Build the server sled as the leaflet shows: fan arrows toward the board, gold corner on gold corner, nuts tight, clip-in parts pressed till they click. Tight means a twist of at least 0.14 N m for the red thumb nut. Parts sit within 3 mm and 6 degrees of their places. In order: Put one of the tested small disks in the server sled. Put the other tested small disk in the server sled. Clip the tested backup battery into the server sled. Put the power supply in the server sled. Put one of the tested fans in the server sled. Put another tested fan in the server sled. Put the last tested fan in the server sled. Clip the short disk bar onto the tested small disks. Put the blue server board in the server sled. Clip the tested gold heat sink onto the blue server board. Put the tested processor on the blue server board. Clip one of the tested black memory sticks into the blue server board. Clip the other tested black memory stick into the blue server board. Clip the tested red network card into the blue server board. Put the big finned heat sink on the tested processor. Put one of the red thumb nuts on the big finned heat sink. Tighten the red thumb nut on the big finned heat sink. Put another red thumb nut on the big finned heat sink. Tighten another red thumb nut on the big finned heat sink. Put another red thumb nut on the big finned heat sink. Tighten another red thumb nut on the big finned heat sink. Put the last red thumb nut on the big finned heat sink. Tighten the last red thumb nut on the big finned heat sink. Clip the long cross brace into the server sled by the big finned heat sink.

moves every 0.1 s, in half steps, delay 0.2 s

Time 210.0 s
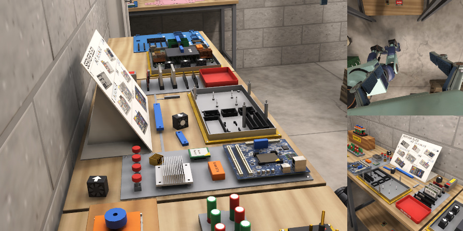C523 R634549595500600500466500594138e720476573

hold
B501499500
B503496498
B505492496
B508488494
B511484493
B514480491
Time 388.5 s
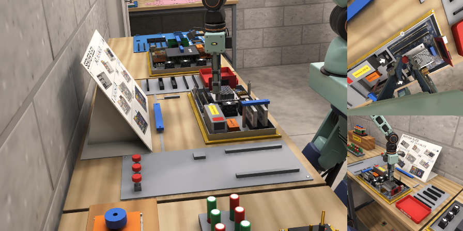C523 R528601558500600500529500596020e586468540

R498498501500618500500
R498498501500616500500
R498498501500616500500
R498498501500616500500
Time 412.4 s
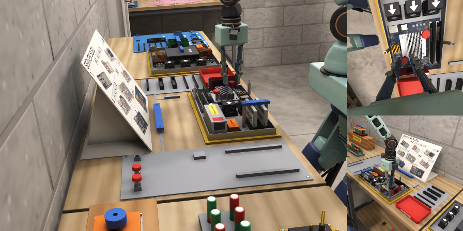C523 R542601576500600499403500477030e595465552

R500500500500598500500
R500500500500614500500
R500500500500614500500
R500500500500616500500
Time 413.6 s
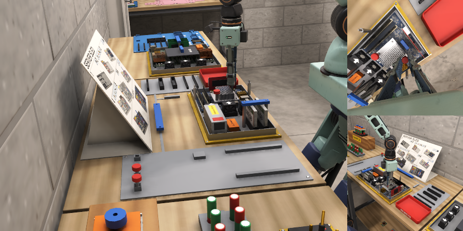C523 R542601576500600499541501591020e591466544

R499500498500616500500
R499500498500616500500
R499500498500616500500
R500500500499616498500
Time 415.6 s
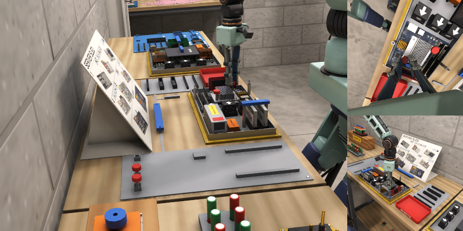C523 R542601576499600499435499424020e576474520

R500500500501382502500
R500498500501384502500
R500498500500384500500
R500500500500384500500
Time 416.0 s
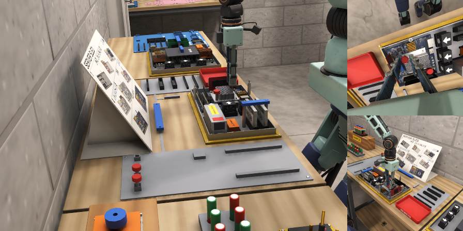C523 R542601576500600499515500401029e581470528

R500500500500386500500
R500500500498384501500
R500500500498384501500
R500500500501382502500
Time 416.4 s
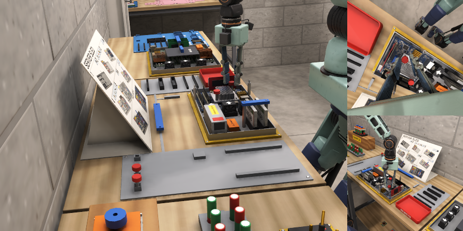C523 R542601576500600500585500448029e586467534

R500500500501384502500
R500500500500386500500
R500500500500384500500
R500500500500384500500
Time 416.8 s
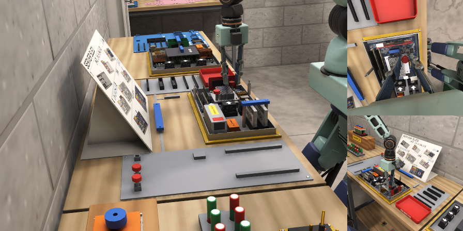C523 R542601576500600500595501532029e589466539

R500500500498382501500
R500500500498382501500
R500500500500384500500
R500500500501386502500
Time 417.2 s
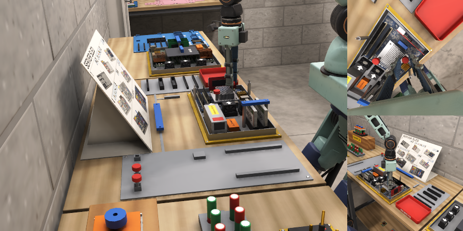C523 R542601576500600499546501589029e591466544

R500500500501384502500
R500500500500384500500
R500500500500384500500
R500500500500384500500
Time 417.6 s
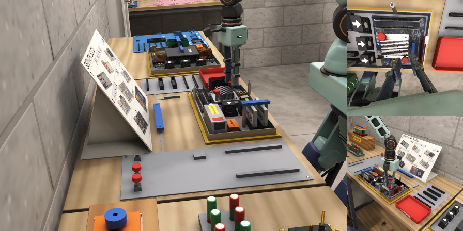C523 R542601576499600499451500587029e593465547

R502500499500384500500
R500500500500382500500
R500500500498392501500
R500500500498434501500
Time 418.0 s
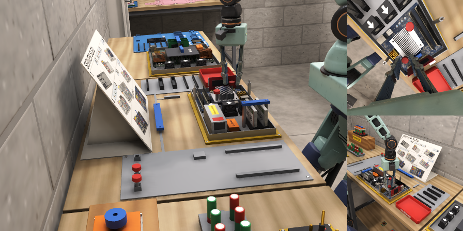C523 R542601576500600499402500518029e594465550

R500500500501476502500
hold
R500500500500500500500
R500500500
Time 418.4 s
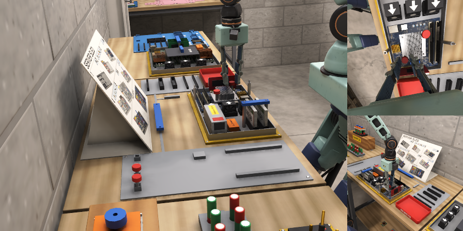C523 R542601576500600499403499478029e595465552

R500500500500508500484
R500500500500550500500
R500500500500594500500
R500500500499612498500
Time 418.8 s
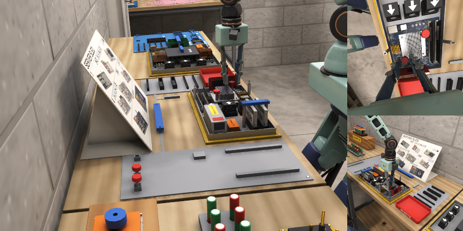C523 R542601576500600499401499484027e595465552

R500500500499616498500
R500500500500616500500
R500500500499616498500
R500500500499616498490
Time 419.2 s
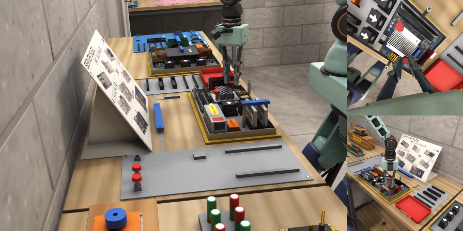C523 R542601576499600499422500563021e594465549

R500500500499616498500
R500500500499616498500
R500500500499616498500e488502477
R500498500499618498500
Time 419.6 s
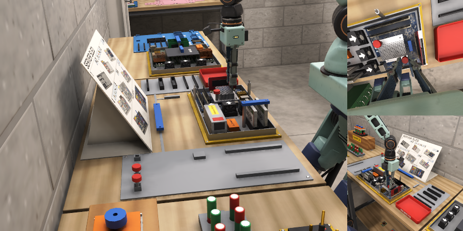C523 R542601576499600499498501600020e592465546

R500498500499616498500
R500498500500616500500
R500498500500616500500
R500498500500616500500
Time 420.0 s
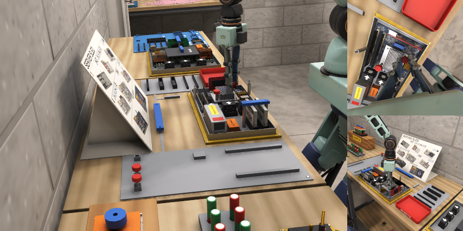C523 R542601576500600499576501565020e590466542

R500498500499616498500
R500498500499616498500
R500498500499616498500
R499498498499614498500
